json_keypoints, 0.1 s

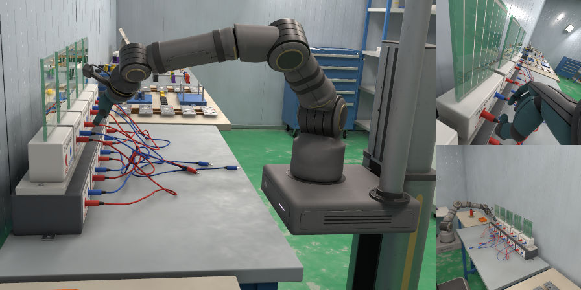R 607 -9 174, 46 -6 -89, -5 -100 4, 12, tips 14 22 90, 14 57 91, 6 36 59. Base. Camera 504 1139 439, -16 -95 -26, -99 15 5
{"arm": {"points": [551.9, -2.5, 280.7, 607.9, 6.7, 173.8, 606.3, -25.1, 174.9], "thumb": [14.1, 21.9, 90.2], "index": [14.3, 56.6, 91.3], "middle": [5.7, 36.1, 58.7]}, "base": [0.0, 0.0, 0.000]}

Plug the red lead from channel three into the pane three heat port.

{"arm": {"points": [544.0, -3.0, 293.6, 599.7, 6.1, 186.5, 598.1, -25.9, 187.7], "thumb": [14.2, 21.6, 90.0], "index": [14.3, 56.9, 91.3], "middle": [5.7, 36.6, 61.9]}, "base": [0.0, -0.2, 0.000]}
